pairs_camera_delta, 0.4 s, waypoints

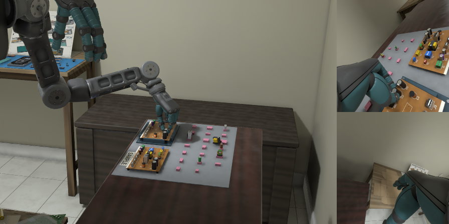R -163 -114 824, -2 94 34, 78 23 -58, 96, tips 15 -12 123, 21 106 124, 4 106 125, -13 107 122. L -7 63 1713, -1 94 35, -75 -24 61, 4, tips 15 -33 124, 16 -58 126, 6 -45 63, -10 -43 56. Base. Camera 682, 2 -94 -34

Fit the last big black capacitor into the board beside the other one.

R: position x=+0 y=+0 z=+0 thumb thumb_x=+0 thumb_y=+0 thumb_z=+0 | L: position x=-4 y=+9 z=+2 grip=-4 thumb thumb_x=+7 thumb_y=-45 thumb_z=-27 index index_x=+10 index_y=+44 index_z=-30 middle middle_x=+0 middle_y=+0 middle_z=+0 ring ring_x=+0 ring_y=+0 ring_z=+1 | base forward=+0 left=+0 turn_left=+0.0
